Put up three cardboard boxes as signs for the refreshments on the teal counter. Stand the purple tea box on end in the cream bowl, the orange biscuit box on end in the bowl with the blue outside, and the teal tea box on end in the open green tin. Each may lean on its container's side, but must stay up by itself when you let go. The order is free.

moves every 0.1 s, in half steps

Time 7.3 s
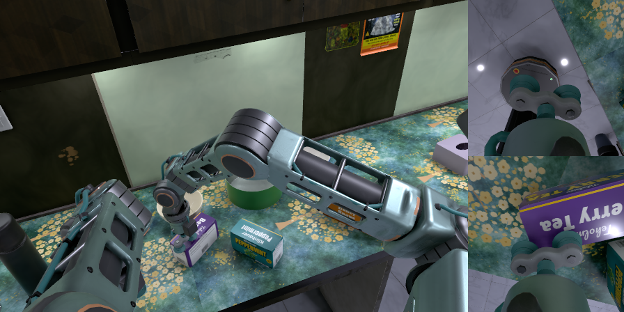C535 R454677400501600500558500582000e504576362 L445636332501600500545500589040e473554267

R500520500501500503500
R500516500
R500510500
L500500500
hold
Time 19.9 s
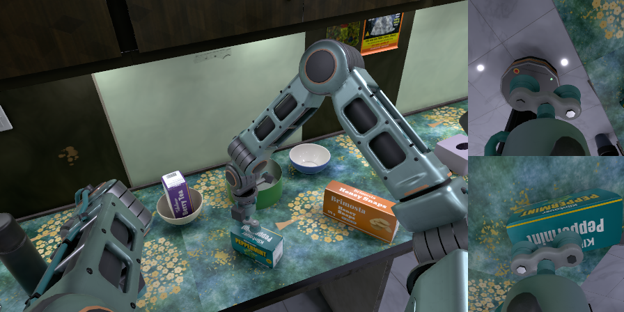C535 R498675410500600500582500443040e544561397 L445636332501600500545500589040e473554266

R500522500
R501518498
R501514498
R498510499
hold
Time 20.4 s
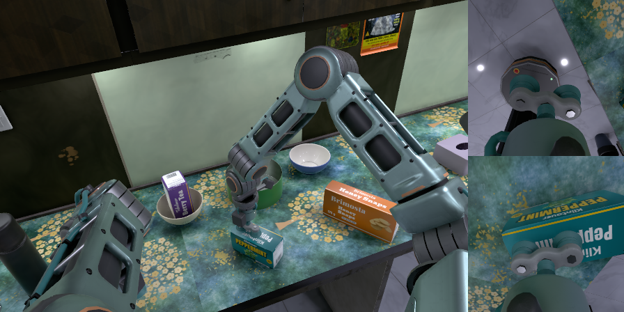C535 R498679410500600500582500443000e542563398 L445636331501600500545500589040e473554266

hold
hold
R502482501505502504500
R504458501510504508500
R506436507516506514500
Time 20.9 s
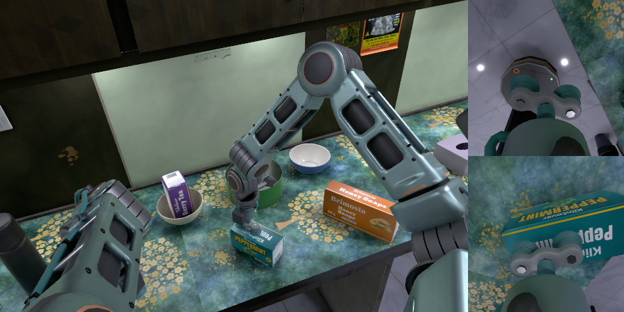C535 R498677410498600503581503442000e545560397 L445636332501600500545500589040e473554266

R510426512523506519500
R510434519523506519500
R507452522518506515500
R505476517510504508500
R501492509
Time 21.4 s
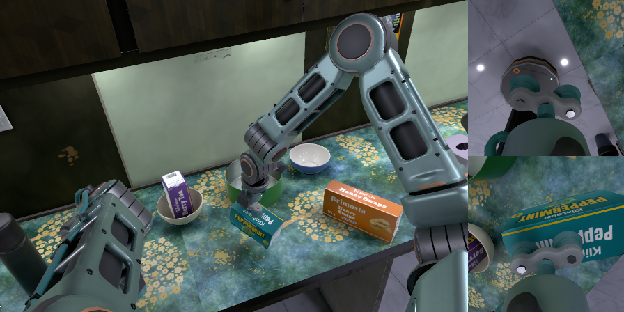C535 R500661414483596521576526440000e556550393 L445636331501600500545500589040e473554266

hold
hold
R503484503506502507500
R507468509516504514500
R509458516522506521500
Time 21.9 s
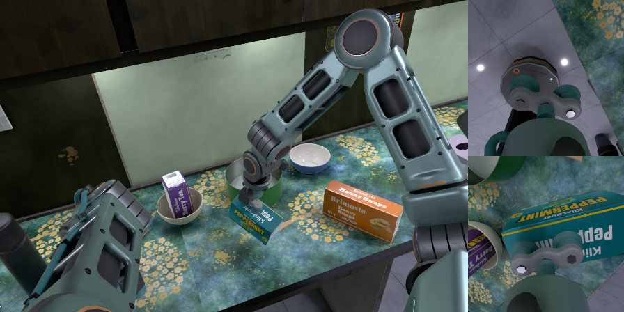C535 R500659415480595524574531440000e559548393 L445636331501600500545500589040e473554266

R511458523525508524500
R511460528527510525500
R512464532527508525500
R511468534527508525500
R512472536527508525500
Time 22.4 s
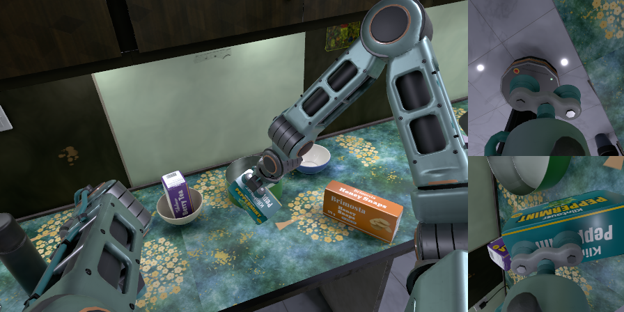C535 R504648423462578550558562448000e569544392 L445636331501600500545500589040e473554266

R512476538527510525500
R511480540527510525500
R508486541528508523500
R509490544530508524500
R509492544529510526500
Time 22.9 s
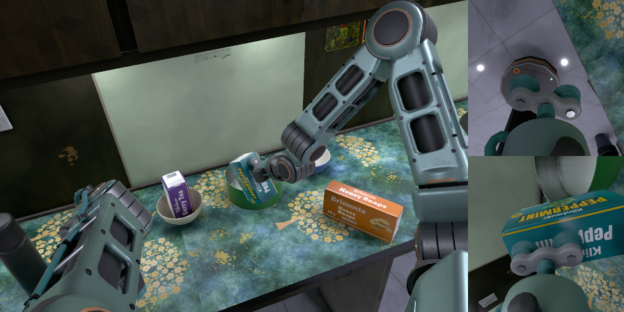C535 R507643434452552570538585463000e572548396 L445636331501600500545500589040e473554266

R509494544527508525500
R507500545527508525500
R508504548529508526500
R510508548529510526500e446526512
R509508550527510525500e388516486
